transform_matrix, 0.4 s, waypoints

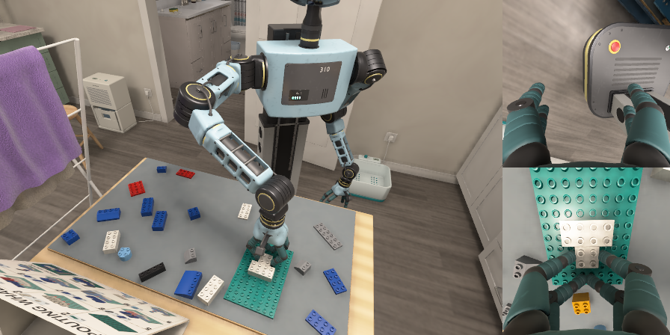R 538 -238 859, 2 -1 -100, -55 -84 0, 27, tips 19 -20 130, 19 23 131, -19 6 126, -19 -6 126. L 58 268 468, 0 -18 -98, 0 -98 18, 112, tips 19 66 131, 19 -66 131, -19 -66 131, -19 66 131. Base. Camera 947 -386 1499, -76 17 -62, 20 98 3
right matrix: 0.837 -0.548 0.016 0.538 -0.548 -0.837 -0.008 -0.238 0.017 -0.002 -1.000 0.859; gripper: 0.027; thumb: 0.019 -0.020 0.130; index: 0.019 0.023 0.131; middle: -0.019 0.006 0.126; ring: -0.019 -0.006 0.126
left matrix: 1.000 0.002 -0.001 0.058 0.002 -0.984 -0.176 0.268 -0.001 0.176 -0.984 0.468; gripper: 0.112; thumb: 0.019 0.066 0.131; index: 0.019 -0.066 0.131; middle: -0.019 -0.066 0.131; ring: -0.019 0.066 0.131
base: 0.000 0.000 0.000

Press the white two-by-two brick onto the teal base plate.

right matrix: 0.837 -0.547 0.005 0.538 -0.547 -0.837 -0.001 -0.239 0.005 -0.002 -1.000 0.858; gripper: 0.042; thumb: 0.019 -0.029 0.130; index: 0.019 0.029 0.131; middle: -0.019 0.022 0.130; ring: -0.019 -0.022 0.130
left matrix: 1.000 0.002 -0.002 0.059 0.002 -0.984 -0.176 0.268 -0.003 0.176 -0.984 0.469
